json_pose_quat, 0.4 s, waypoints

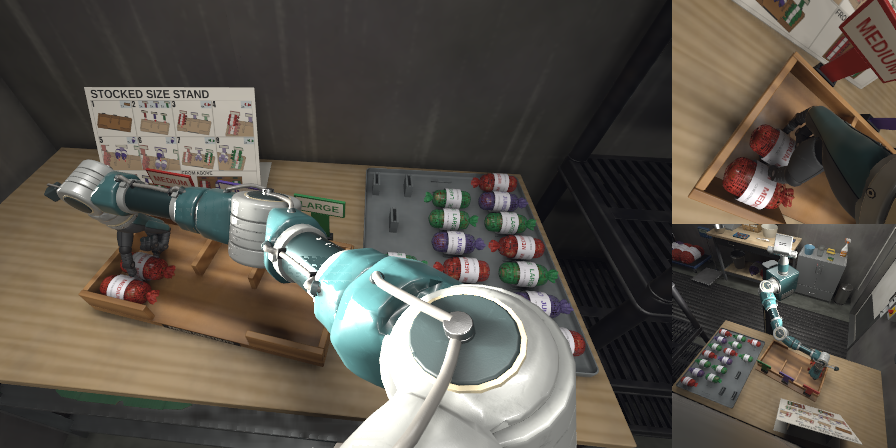R 680 -173 879, -19 42 -89, 33 -83 -46, 37, tips 14 12 124, 16 83 126, 6 45 63, -10 42 56, -22 42 51. Base. Head -55 48. Camera 100 -69 1472, 38 -55 -75, -82 -57 0
{"arm": {"position": [0.680, -0.173, 0.879], "rotation": [0.230, -0.954, -0.183, 0.053], "gripper": 0.037, "thumb": [0.014, 0.012, 0.124], "index": [0.016, 0.083, 0.126], "middle": [0.006, 0.045, 0.063], "ring": [-0.010, 0.042, 0.056], "little": [-0.022, 0.042, 0.051]}, "base": [0.000, 0.000, 0.000], "head": [-0.960, 0.838]}

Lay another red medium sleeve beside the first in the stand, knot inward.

{"arm": {"position": [0.680, -0.180, 0.896], "gripper": 0.046, "thumb": [0.015, 0.003, 0.124]}, "base": [0.000, 0.000, 0.001], "head": [-0.958, 0.837]}
